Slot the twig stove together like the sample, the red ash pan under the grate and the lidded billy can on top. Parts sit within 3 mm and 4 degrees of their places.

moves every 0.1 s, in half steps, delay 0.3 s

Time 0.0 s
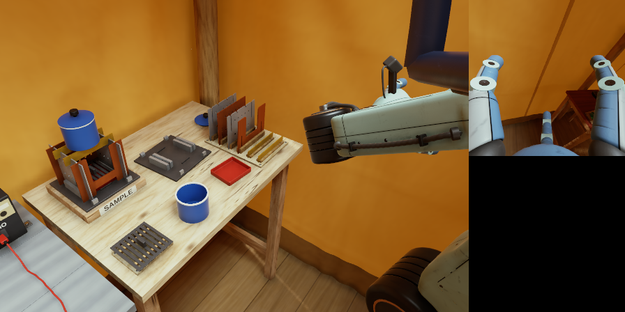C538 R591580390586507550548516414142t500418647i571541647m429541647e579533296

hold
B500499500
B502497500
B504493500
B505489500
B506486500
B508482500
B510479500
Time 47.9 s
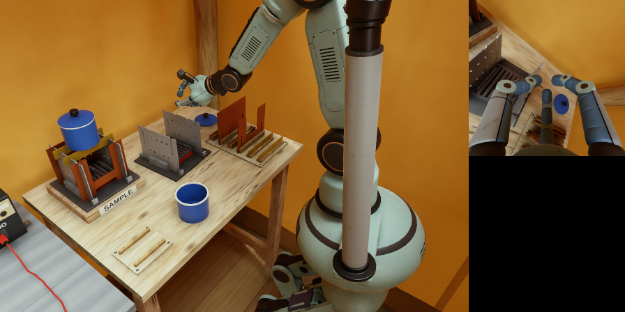C538 R457634501431556546545483588019t500482647i515509646m485509646e546533435

R542490527519490470500
R543500524516490468500
R547508523513490465500
R546512519509490467500
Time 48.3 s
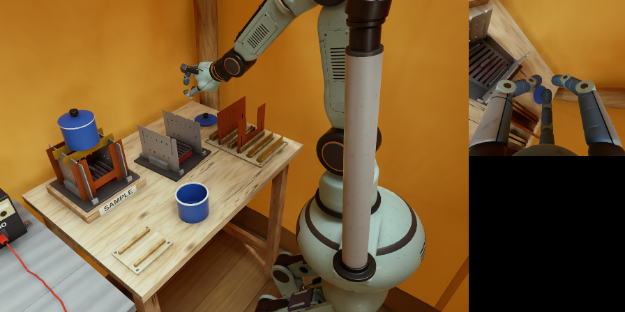C538 R464628507439560551532459586019t500482647i515509646m485509646e551532431

R546516519506488466500
R547520517506486466500
R545520513503484467500
R544522509501484468500
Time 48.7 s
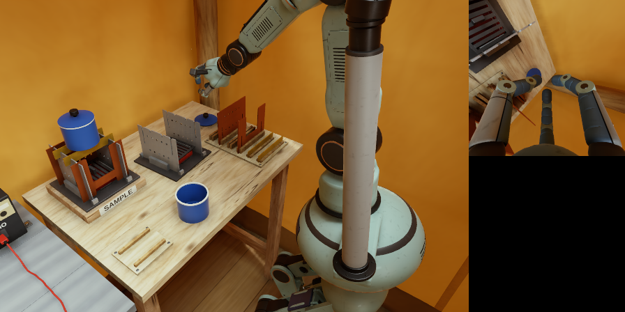C538 R473630511449568553515447583019t500482647i515509646m485509646e552531430

R543524507499482468500
R543526505496480467500
R542528504494480468500
R540528500491480471500
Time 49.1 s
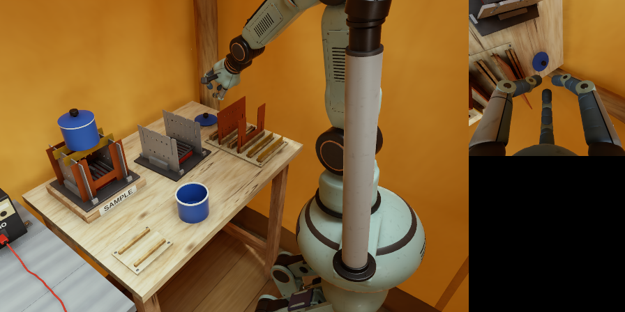C538 R484635514461578550490443582019t500482647i515509646m485509646e552532430

R540528498490478472500
R539530496490476472500
R537532495488476474500
R534532494485476478500
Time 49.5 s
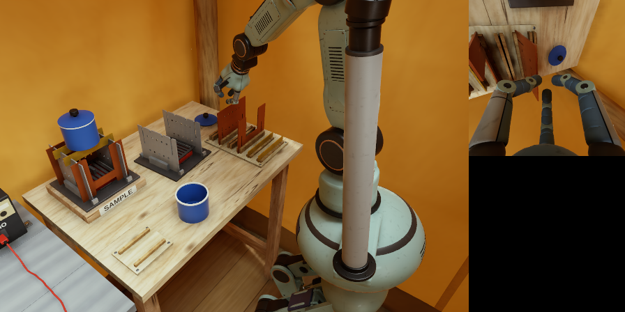C538 R494642514475588540462453580019t500482647i515509646m485509646e550532434

R533532492483476478500
R533534490482474479500
R530536489480474482500
R529542487478476482500
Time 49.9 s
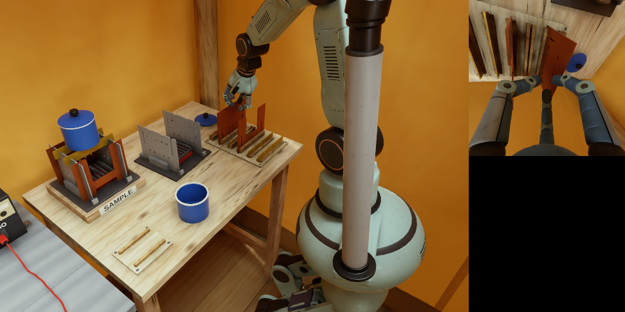C538 R502648512484595529442468575019t500482647i515509646m485509646e547533438

R527546486477480485500
R521550488481484488500
R515548490484490491500
R509530495490496495500
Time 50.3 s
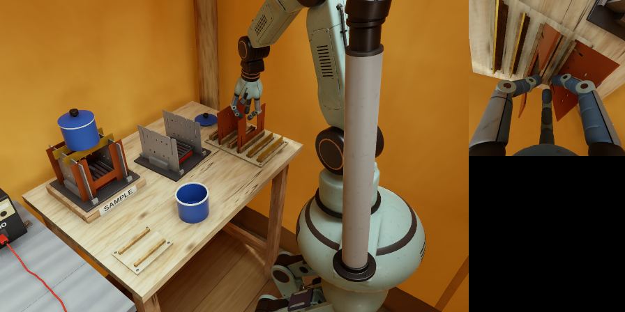C538 R509657509494599512425488565019t500482647i515509646m485509646e544536445

R502510499497500497500
R500500500
hold
R500502500
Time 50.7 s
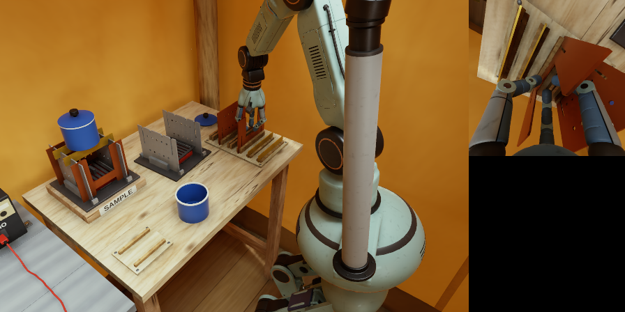C538 R513666507501600500419501559019t500482647i515509646m485509646e540540453

R501516502501500502500
R499528503
R499532503501500502500
R500528500
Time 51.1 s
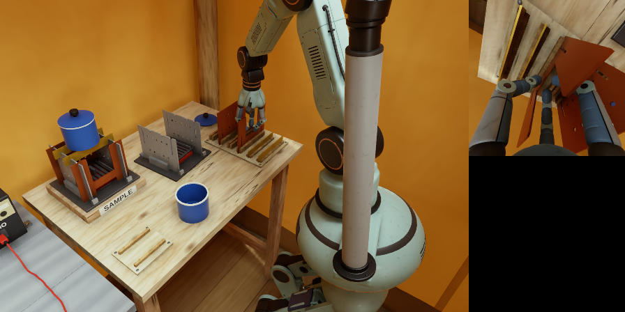C538 R513666507501600500420501560019t500482647i515509646m485509646e539540453

R500516500
hold
hold
R500500500t500505500i496498500m504498500
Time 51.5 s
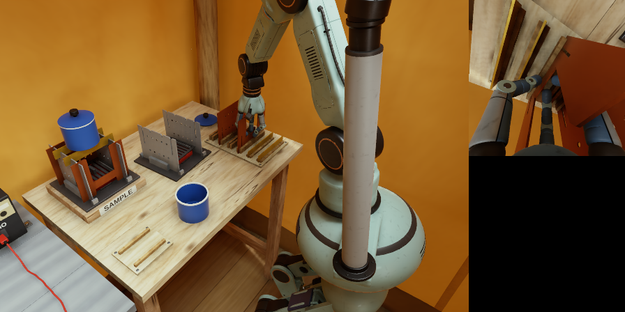C538 R513673507500600500420500560019t500482647i515509646m485509646e537543457

hold
Rt500505500i496497500m504498500
Rt500505500i496497500m504497500
Rt500505500i496497500m504497500
Rt500505500i495497500m504497500
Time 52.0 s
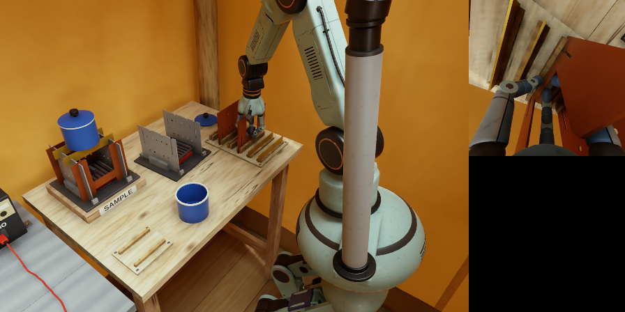C538 R512673507500600500420500560013t500486647i513508647m487508647e537543458

Rt500500499i500500499m505497500
Ri501500499m505497499
Rt500508496i492495495m507495495
Rt500519490i479487486m519488485
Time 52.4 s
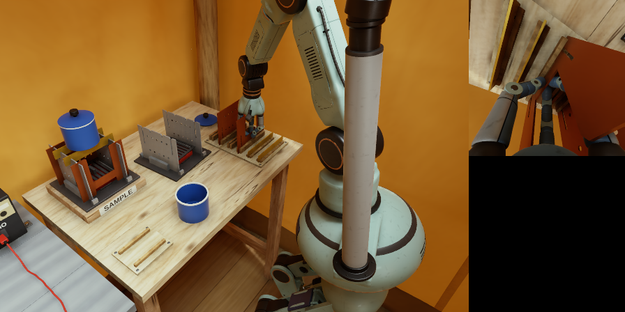C538 R513673507500600500420500560005t500489648i509506647m491506647e537543458

Rt500528483i469482475m528483474
Rt500529481i469481471m530481470
R500496500
R500476500i470481472m530481471
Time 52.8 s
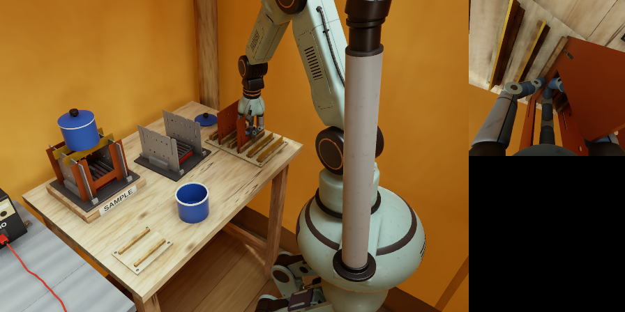C538 R513673507500600500420500560000t500490646i506505645m494504646e537543458

R497450497
R487432481
R473422463
R458428445
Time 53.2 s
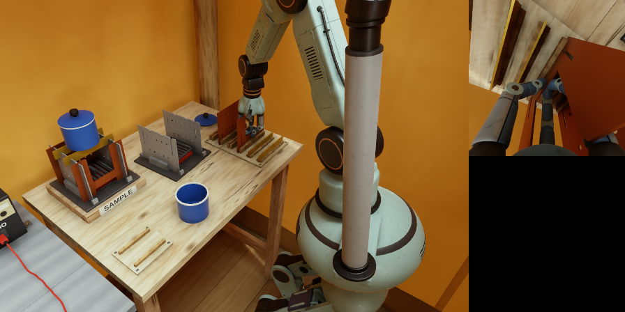C538 R513672507500600500420500559000t500492646i505504645m495504646e538542457

R444438436498498501500
R436448436498496501500
R429452441500494500500
R421458448
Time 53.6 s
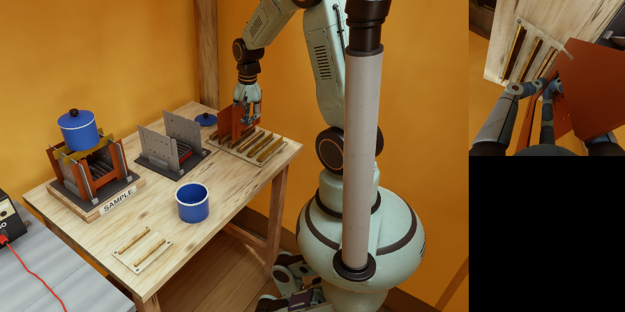C538 R506655498500600501420500559000t500492646i505505645m495504646e544535441

R416460457498496501500
R408462464498494501500
R405468474498494501500
R402472483
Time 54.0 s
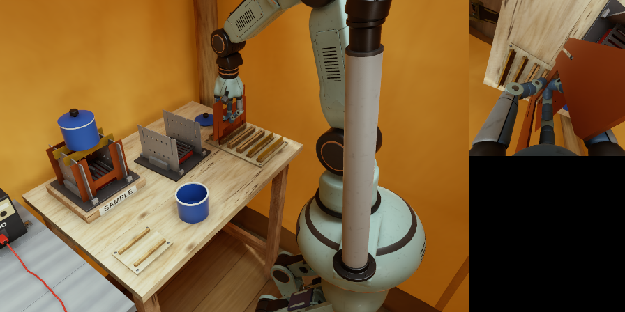C538 R492645487500600501418500557000t500492646i505505645m495504646e545534436

R401478492
R420492498
R443502502
R469502503
